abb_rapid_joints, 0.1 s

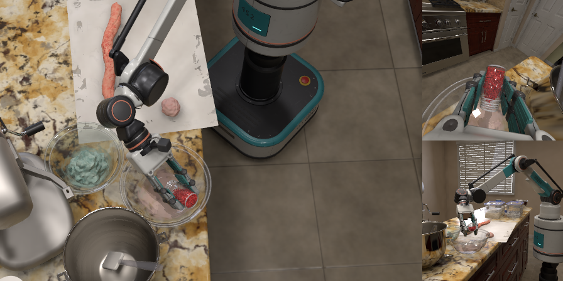R joints -7 55 121 55 82 -85, 803 304 139, 3 82 -57, 100 -3 0, 40. Torso joints 151. Camera 1175 651 1537, -34 -25 -91, -66 75 4
MoveAbsJ [-7.1,54.5,121.4,55.2,82.4,-85.0], vmax, fine, tool0;
g_MoveTo 39.6;
Set_torso [150.8];

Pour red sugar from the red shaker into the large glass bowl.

MoveAbsJ [-6.1,55.6,123.2,60.4,83.0,-86.1], vmax, fine, tool0;
g_MoveTo 30.2;
